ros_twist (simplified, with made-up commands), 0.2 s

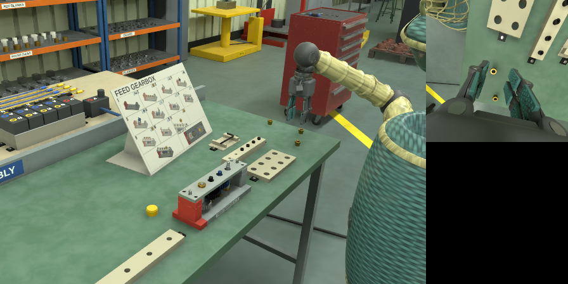R 405 -497 951, 0 0 -100, 95 -32 0, 42. Base. Camera 304 977 1527, 25 -87 -44, -95 -30 4

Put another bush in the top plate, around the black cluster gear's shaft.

twist: {linear: {x: -0.045, y: -0.111, z: -0.164}, angular: {x: 0.00, y: 0.00, z: 0.00}}
gripper: {position: 0.042}
cmd_vel: {linear: {x: 0.000, y: 0.000}, angular: {z: 0.00}}
